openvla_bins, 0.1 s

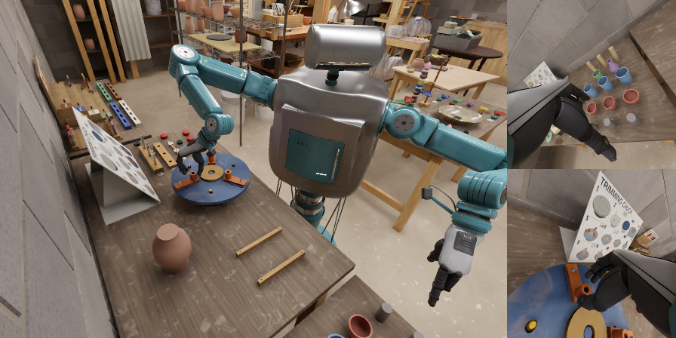R -219 7 912, -5 78 62, -98 -17 14, 36, tips 15 21 124, 24 72 126, 6 72 125. L 403 246 577, -4 79 61, 47 -53 71, 72, tips 15 12 123, 16 -106 124, 6 -44 74. Base. Camera 706, 3 -79 -61

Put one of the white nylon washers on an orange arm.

128 124 125 128 128 128 96 128 128 128 128 128 128 128 128 128 128 128 128 128 128 128 191 128 128 128 128 128 128 128 128 128 128 128 128
